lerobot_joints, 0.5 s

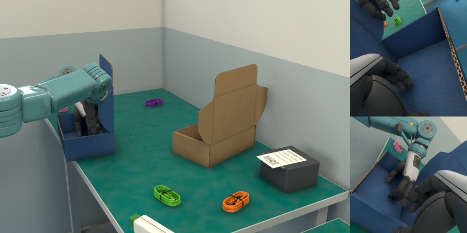R joints 96 6 -83 52 115 -57 -50, 598 76 923, 1 17 -99, 7 98 17, 38, tips 14 20 124, 23 72 128, 3 74 127. L joints 48 17 0 78 -126 97 131, 579 237 819, -6 -12 -99, -53 85 -7, 53, tips 18 -16 124, 21 -84 126, 4 -84 125. Torso joints 226. Base. Camera 537 -1089 1374, 25 90 -35, 96 -27 0
{"right_j1.pos": 95.7, "right_j2.pos": 5.6, "right_j3.pos": -83.5, "right_j4.pos": 52.3, "right_j5.pos": 115.4, "right_j6.pos": -57.1, "right_j7.pos": -49.6, "right_grip.pos": 40, "right_thumb_x.pos": 14.0, "right_thumb_y.pos": 19.5, "right_thumb_z.pos": 124.3, "right_index_x.pos": 23.1, "right_index_y.pos": 72.0, "right_index_z.pos": 128.0, "right_middle_x.pos": 3.2, "right_middle_y.pos": 73.8, "right_middle_z.pos": 127.0, "left_j1.pos": 48.1, "left_j2.pos": 17.1, "left_j3.pos": 0.5, "left_j4.pos": 78.0, "left_j5.pos": -126.5, "left_j6.pos": 96.7, "left_j7.pos": 130.9, "left_grip.pos": 55, "left_thumb_x.pos": 18.3, "left_thumb_y.pos": -15.8, "left_thumb_z.pos": 123.8, "left_index_x.pos": 21.2, "left_index_y.pos": -83.6, "left_index_z.pos": 125.7, "left_middle_x.pos": 4.3, "left_middle_y.pos": -83.5, "left_middle_z.pos": 125.2, "t1.pos": 226.1, "forward.pos": 0.0, "left.pos": 0.0, "turn_left.pos": 0.0}

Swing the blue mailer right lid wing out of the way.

{"right_j1.pos": 99.7, "right_j2.pos": 11.4, "right_j3.pos": -90.3, "right_j4.pos": 61.1, "right_j5.pos": 111.0, "right_j6.pos": -47.3, "right_j7.pos": -31.2, "right_grip.pos": 59, "right_thumb_x.pos": 15.0, "right_thumb_y.pos": 10.5, "right_thumb_z.pos": 124.3, "right_index_x.pos": 21.1, "right_index_y.pos": 83.0, "right_index_z.pos": 126.0, "right_middle_x.pos": 3.5, "right_middle_y.pos": 82.7, "right_middle_z.pos": 125.4, "left_j1.pos": 49.6, "left_j2.pos": 16.9, "left_j3.pos": -6.6, "left_j4.pos": 76.7, "left_j5.pos": -127.0, "left_j6.pos": 92.4, "left_j7.pos": 113.2, "left_grip.pos": 90, "left_thumb_x.pos": 16.6, "left_thumb_y.pos": 11.4, "left_thumb_z.pos": 121.8, "left_index_x.pos": 21.2, "left_index_y.pos": -88.9, "left_index_z.pos": 125.6, "left_middle_x.pos": 4.6, "left_middle_y.pos": -89.0, "left_middle_z.pos": 125.1, "t1.pos": 225.5, "forward.pos": 0.0, "left.pos": 0.2, "turn_left.pos": 0.0}
